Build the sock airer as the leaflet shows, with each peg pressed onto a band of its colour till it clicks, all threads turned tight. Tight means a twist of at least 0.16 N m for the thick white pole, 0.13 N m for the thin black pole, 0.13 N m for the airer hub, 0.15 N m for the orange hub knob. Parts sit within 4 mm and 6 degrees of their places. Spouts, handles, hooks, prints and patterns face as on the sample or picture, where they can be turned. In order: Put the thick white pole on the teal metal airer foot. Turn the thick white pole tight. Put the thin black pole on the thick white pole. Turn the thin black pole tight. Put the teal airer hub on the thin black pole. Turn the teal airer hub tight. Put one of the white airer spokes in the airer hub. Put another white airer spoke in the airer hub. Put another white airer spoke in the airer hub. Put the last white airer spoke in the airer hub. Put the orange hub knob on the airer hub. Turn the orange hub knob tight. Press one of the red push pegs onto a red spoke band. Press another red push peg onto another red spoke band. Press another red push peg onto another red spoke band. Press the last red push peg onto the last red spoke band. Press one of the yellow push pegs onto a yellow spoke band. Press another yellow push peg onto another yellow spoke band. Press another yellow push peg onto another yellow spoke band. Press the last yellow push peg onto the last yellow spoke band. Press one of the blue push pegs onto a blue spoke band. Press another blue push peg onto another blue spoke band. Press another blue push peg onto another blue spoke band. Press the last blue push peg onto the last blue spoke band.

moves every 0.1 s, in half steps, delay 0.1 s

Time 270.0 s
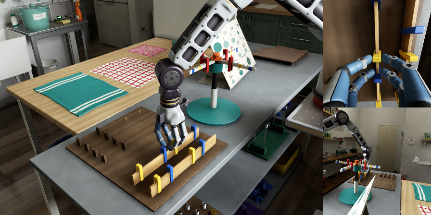C530 R503645445499600500574500433016t518484647i518515647m482513647r482488647e570517457

R500504500t500518491i500473485m500475486r500526485
R500504500t500529483i500458471m500463473r500538472
R500500500t500531480i500456467m500463471r500536471
R500484500t500532481i500455468m500463472r500536472
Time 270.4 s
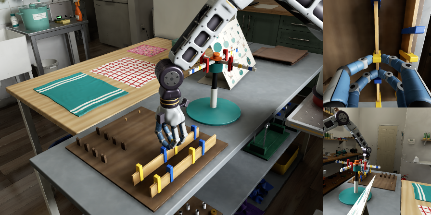C530 R503645445499600500574500433012t518486645i518513646m482506643r482496643e570517457

R500462500
R501434501i500455467
R504414507
R511396525
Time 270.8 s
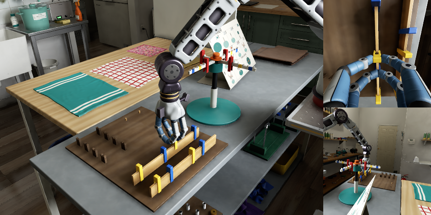C530 R503638445499600500574500433011t518487645i518514646m482506643r482496642e573513458

R518386541
R525384554
R530388561500502500500
R531394568
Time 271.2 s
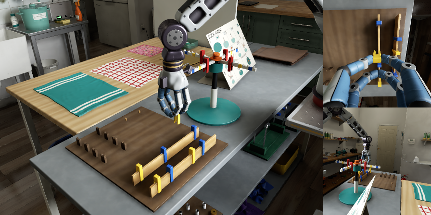C530 R507612454499600500574501433011t518487645i518513646m482506643r482496642e589496466

R534396571500502497500
R535400575
R537402579
R539408582501502499500
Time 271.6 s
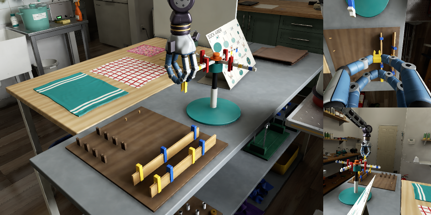C530 R514593467499600499573500432011t518487645i518513646m482506643r482496642e599489471

R541414586
R544428592
R542448593
R537490579500502500500
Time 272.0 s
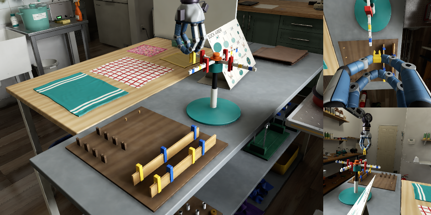C530 R524573488500600500572500431011t518487645i518513646m482506643r482496642e614481479

R527526558
R516550533
R507550516
R501534504
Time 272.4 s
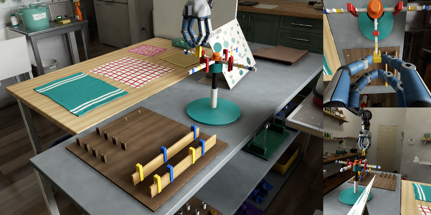C530 R529577498500600499572500430011t518487645i518513646m482506643r482496642e616481482

hold
hold
hold
R501514504
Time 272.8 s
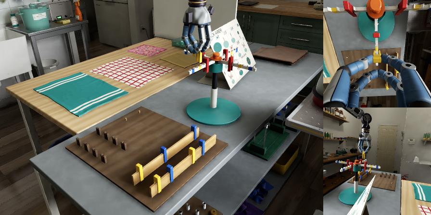C530 R529582499500600500572500430011t518487645i518513646m482506643r482496642e614481482

R504530507501500499500
R504544507
R503546503
R500540500
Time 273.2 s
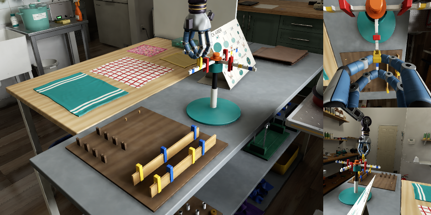C530 R530588500500600500572500430011t518487645i518513646m482506643r482496642e612482483

R501532499
R500526500
R500524500
R500526500
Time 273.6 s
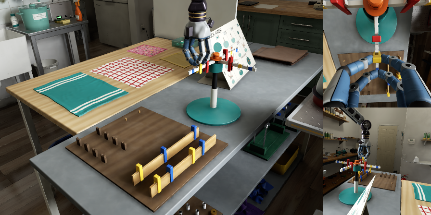C530 R530594500500600501572500430011t518487645i518513645m482506643r482496642e610483483

R500520500
R500512500
hold
hold
R500506500t500517492i500474487m500479488r500520488
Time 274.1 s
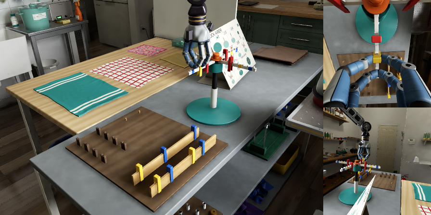C530 R530596500500600501572500430013t518486645i518514646m482506644r482496643e608484483

R500504500t500501500i500499500m500499500r500501500
R500502500t500499500i500500501m500501500r500499500
R501498501i500499500
R500496500t500500499i500500499m500500499r500500499
R500492500t500499499i500500499
R500476500t500496500i500504499m500504500r500496500
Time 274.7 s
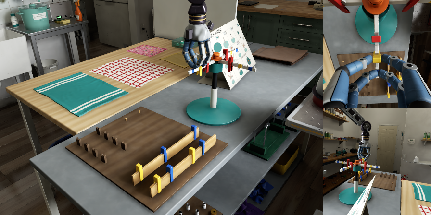C530 R530595500500600500572500430017t518484645i518516646m482508644r482494643e609484483

R500458497t500489501i500509500m500513502r500486502
R497440483500498500500t500487501i500512500m500517502r500481503
R492436463t501492501i500509501m500515502r500484503
R486458429r500490502
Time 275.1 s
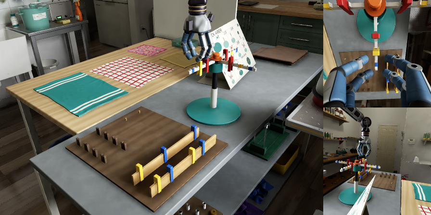C530 R530586497500600501572500431037t518472646i518525646m482521645r482480645e612482482

R480494401t500501501r500495501
R479528385t500501500m500502501
R478550384
R479566388r500499500
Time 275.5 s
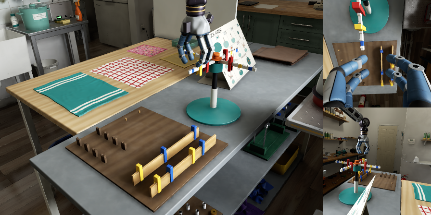C530 R525586477500600501572500431040t518472647i518528647m482527646r482473647e611482476

R479574391499498501500
R482580397
R482586400
R483592407500498500500
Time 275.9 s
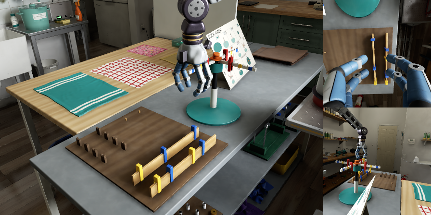C530 R521602454500600501573500432040t518472646i518528647m482528647r482472647e601488467

R483598412
R485602422
R489604435
R493590456
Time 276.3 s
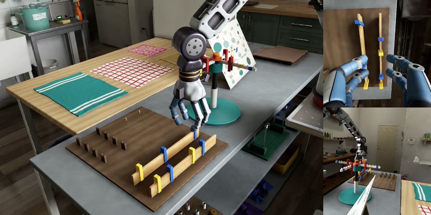C530 R517623436500600501574500432040t518472646i518528647m482528647r482472647e588498456

R497570477
R497538492
hold
hold
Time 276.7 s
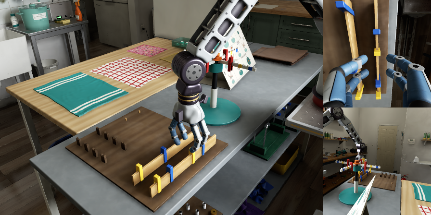C530 R517635432500600501574500432040t518472646i518528647m482528647r482472647e581507451

hold
R501508501t500501500i500498500m500498500r500502500
R501520501499500501500t500504500i500495500m500495500r500505500
R500532500m500495500r500505500
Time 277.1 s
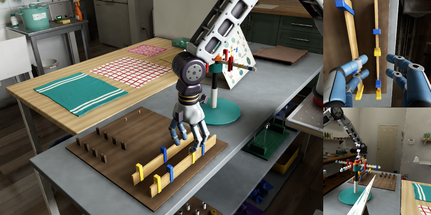C530 R517636432500600500574500432039t518473646i518527647m482527647r482473647e581507451

R501536499t500504500i500495500m500495500r500505500
R501532499t500504500i500495500m500495500r500505500
R500524500t500504500i500495500m500495500r500505500
R500516500499498501500t500504500i500495500m500495500r500505500
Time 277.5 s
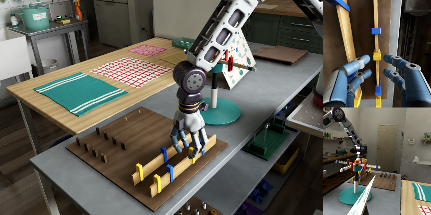C530 R517643432499600500574500432027t518478646i518521647m482521647r482479647e578510450

Rt500504500i500495500m500495500r500505500
R500502500500500500500t500504500i500495500m500495500r500505500
Rt500504500i500495500m500495500r500505500
R500502500t500504500i500495500m500495500r500505500
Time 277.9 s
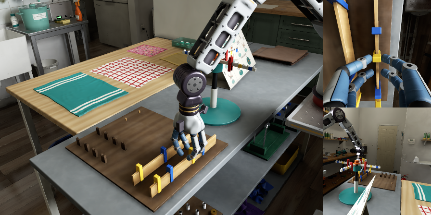C530 R517645432499600500574500433017t518483646i518516647m482515647r482485647e577511450

R500502500t500505498i500491497m500492497r500508497
Rt500518491i500473485m500475486r500525486
Rt500529483i500458472m500462473r500538473
R500484500t500532480i500455467m500464471r500536471
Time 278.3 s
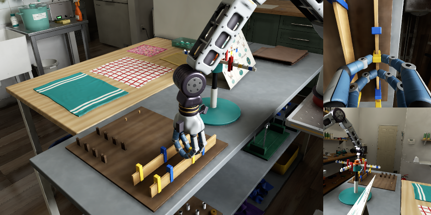C530 R517645432499600500574500433012t518485646i518513646m482505643r482495643e577511450

R500462500t500532480m500464472r500536472
R501436501500504500500t500531481m500464473r500536473
R501418504500508500500i500455467
R501396513500514500500
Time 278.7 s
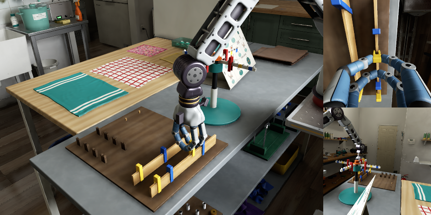C530 R517636432499600500573500431011t518487645i518513646m482505643r482496642e580507451

R501386524500522500500
R504382541500530500500
R504386555500534500500
R507394569500536497500
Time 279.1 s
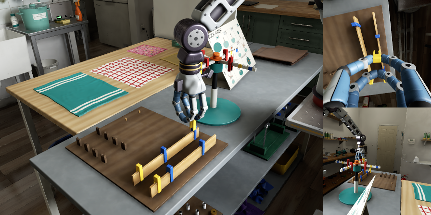C530 R518612438498600500559501420011t518486645i518513646m482505643r482496643e591496457

R507402578500538497500
R507410586500540500500
R508416593500540500500
R510422600501542499500
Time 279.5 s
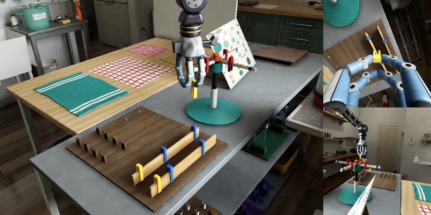C530 R519591455498600499535500406011t518486645i518513646m482505643r482496643e602487466

R510428606501544499500
R510436609501544499500
R510444612501544499500
R510450615501544499500
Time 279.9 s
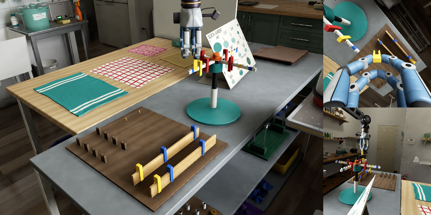C530 R522577478499600500503500400011t518486645i518513646m482505643r482496643e610483474

R511456619500544500500
R511464622500544500500
R511468622501542499500
R511478624501540499500
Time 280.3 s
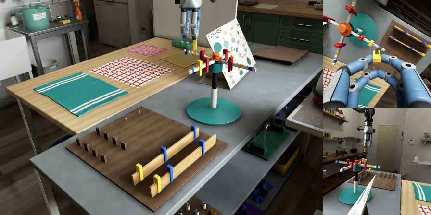C530 R524568503499600499471499404011t518486645i518513646m482505643r482496643e614481482

R513488626501538499500
R513504626500536500500
R511520622500536500500
R510542609503532500500
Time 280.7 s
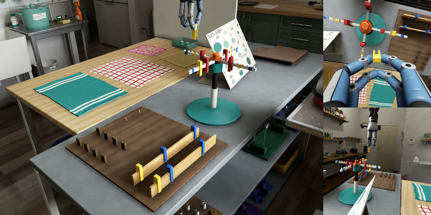C530 R527567529499600499446499416011t518486645i518513646m482505643r482496643e612483492

R507562589503528500500
R504568555501520499500
R501560527500514500500
R500536508
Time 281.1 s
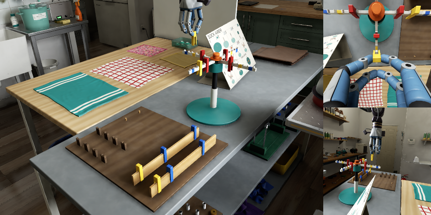C530 R529579545500600500432500427011t518486645i518513646m482505643r482496643e607488501

hold
hold
hold
R503514494
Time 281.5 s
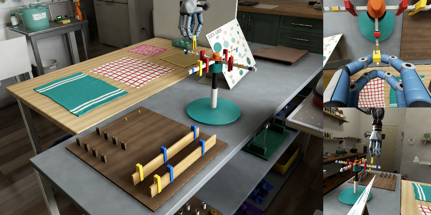C530 R529582546499600500430499428011t518486645i518513646m482505643r482496643e606488502

R506530489501500501500
R506540492
R503542497
R500540500
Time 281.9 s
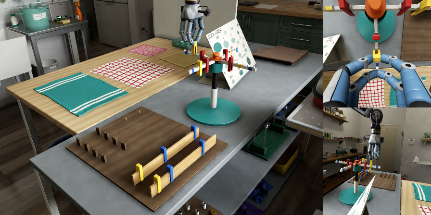C530 R530588545499600501430499428011t518486645i518513646m482505643r482496643e606488501

R500532500
R500526500
R500526500
R500522500
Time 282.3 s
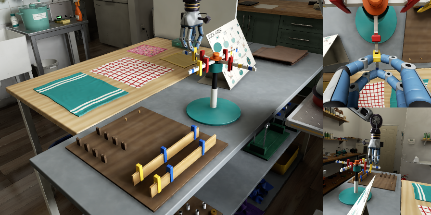C530 R529594545499600500430499428011t518487645i518513646m482505643r482496643e604490503

R500520500
hold
hold
hold
R500512500t500524487i500464478m500471481r500528481
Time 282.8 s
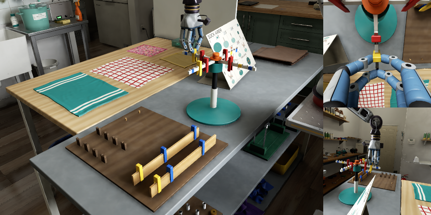C530 R529595545499600500431499428011t518487645i518513645m482505643r482496643e603491503

R500508500t500509497i500486495m500489495r500511495
R500506500t500499500i500499500m500499500r500500501
R500504500i500501500m500500499r500499500
R500502500m500500499
R500494500t500500499m500500499r500500499
R500476500t500498500i500501500m500502500r500498500
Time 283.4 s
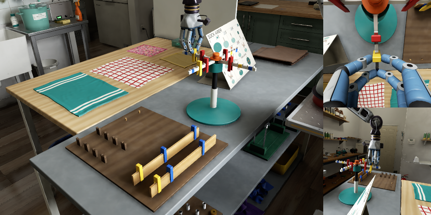C530 R529596545499600500431499428016t519484645i518516646m482507643r482493644e603491503

R500458497499502501500t500492500i500507500m500509501r500491501
R493444479499508501500t500486501i500512500m500516502r500484502
R483440455500514500500t500489501m500517502r500483502
R469454421501522499500t500495501m500512502
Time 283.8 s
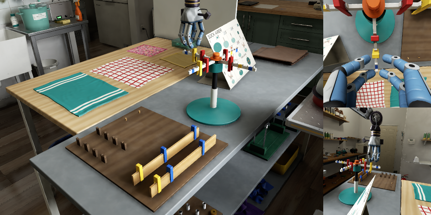C530 R528586542498600500428498431035t518474646i518524646m482518645r482482645e607488499

R459478394499528499500t500500501m500507501r500493501
R453498380499534499500
R453512377500538500500
R453522377500540500500
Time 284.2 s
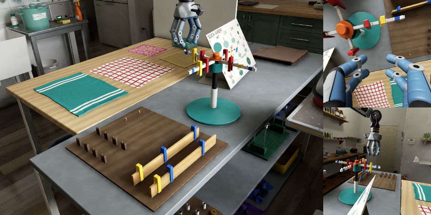C530 R521582523499600500416499445041t519472647i518528646m482527646r482473646e605487492

R455528378499540499500
R455534381499542499500
R455540381497544500500
R455542384499546501500
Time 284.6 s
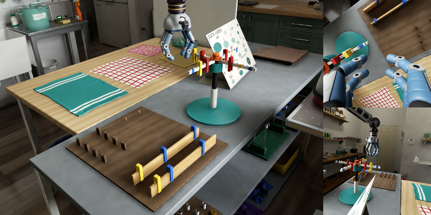C530 R511588497500600501404500472041t519472647i518528646m482527646r482473646e598490483

R456544385500546500500
R456548385500546500500
R456550385500546500500
R458554387500544500500
